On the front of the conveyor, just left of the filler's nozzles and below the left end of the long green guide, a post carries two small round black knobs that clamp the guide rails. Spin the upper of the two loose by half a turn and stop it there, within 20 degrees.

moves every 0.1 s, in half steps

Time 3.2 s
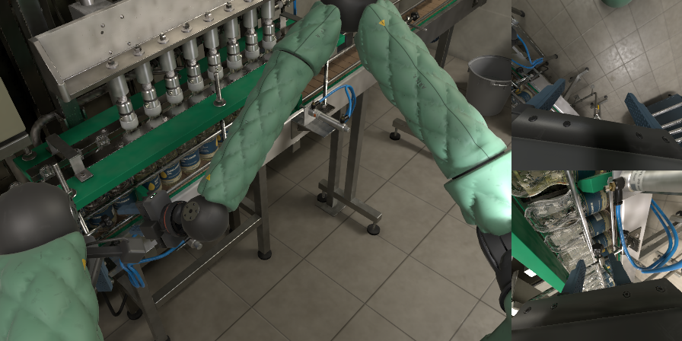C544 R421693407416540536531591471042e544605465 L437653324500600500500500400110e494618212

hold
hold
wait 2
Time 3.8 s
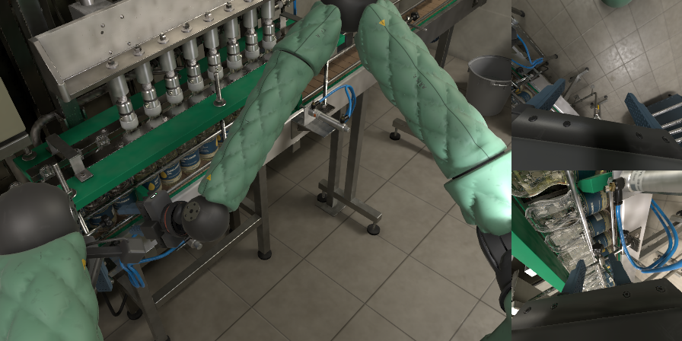C544 R422693407416540536531591471042e544605465 L437653324500600500500500400110e494618212

hold
hold
hold
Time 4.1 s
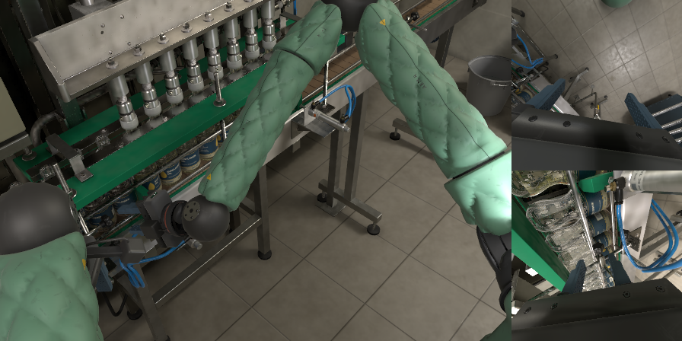C544 R422693407416540536531591471042e544605465 L437653324500600500500500400110e494618212

R486506502513500501500e466520491
R471516506526498503500e446534486
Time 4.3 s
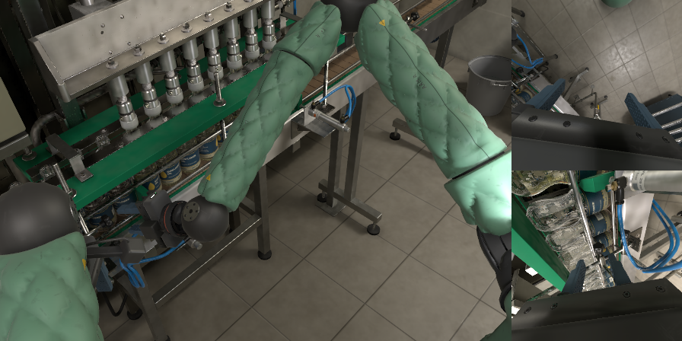C544 R420693407416539537530592474042e543606464 L437653324500600500500500400110e494618212

R460524511532498504500e437532476
R458522512532498504500e440534477 L501498498
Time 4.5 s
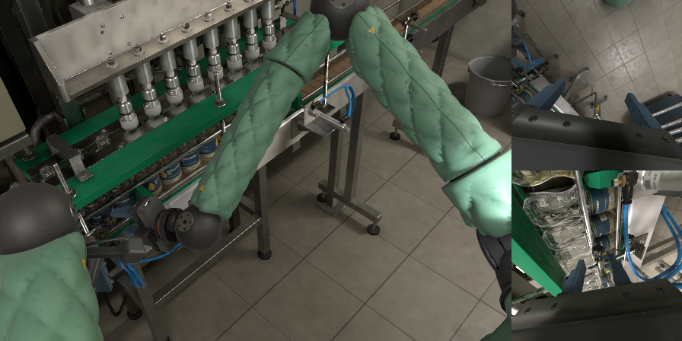C544 R416696408415533541530594485042e537609463 L437653324500600500500500400110e494618212

R464518512528498503500e449542487
R472510510519498503500e459534486
